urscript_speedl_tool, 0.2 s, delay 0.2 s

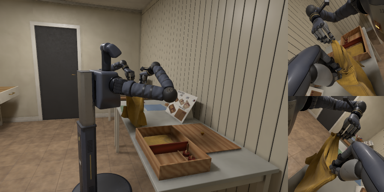R -14 197 1398, -17 95 26, -53 -31 79, 0, tips 12 42 124, 21 46 124, 1 51 127, -12 47 122, -28 49 109. L -128 197 1569, 17 95 -26, -53 31 79, 0, tips 14 -38 125, 21 -50 126, 3 -47 125, -12 -47 122, -28 -49 109. Base. Camera 605, 1 21 98, 100 -4 0

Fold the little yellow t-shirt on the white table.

speedl(in_tool([-0.068, -0.016, 0.048, -0.04, -0.07, 0.07]), a=5) # right
rq_move(255) # right
set_thumb([0.000, 0.000, 0.000]) # right
set_index([0.000, 0.000, 0.000]) # right
set_middle([0.000, 0.000, 0.000]) # right
set_ring([0.000, 0.000, 0.000]) # right
set_little([0.000, 0.000, 0.000]) # right
speedl(in_tool([-0.068, 0.015, 0.047, 0.04, -0.07, -0.07]), a=5) # left
rq_move(255) # left
set_thumb([0.000, 0.000, 0.000]) # left
set_index([0.000, 0.000, 0.000]) # left
set_middle([0.000, 0.000, 0.000]) # left
set_ring([0.000, 0.000, 0.000]) # left
set_little([0.000, 0.000, 0.000]) # left
set_base([0.000, 0.000, 0.00])
